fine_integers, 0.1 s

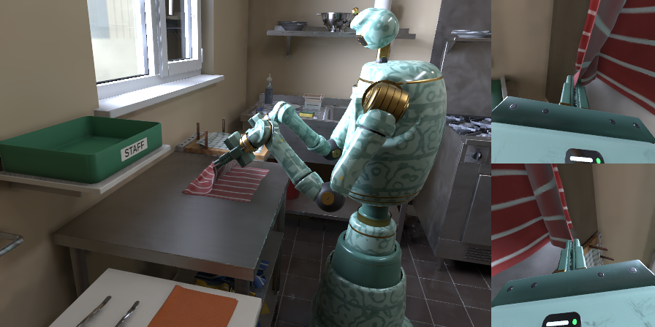R 553 -70 1003, 79 0 -62, 62 0 79, 2. L 567 216 994, 79 -1 -62, -62 0 -79, 2. Base. Camera 205 1318 1413, 22 -91 -34, -97 -24 3
55273,-7019,100335,16818,16783,8240,186,56744,21588,99424,-16778,16858,-8306,195,0,0,0

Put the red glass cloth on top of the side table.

53351,-7008,98480,16936,16836,8232,0,54997,21535,97688,-16786,16912,-8209,31,28,1,1
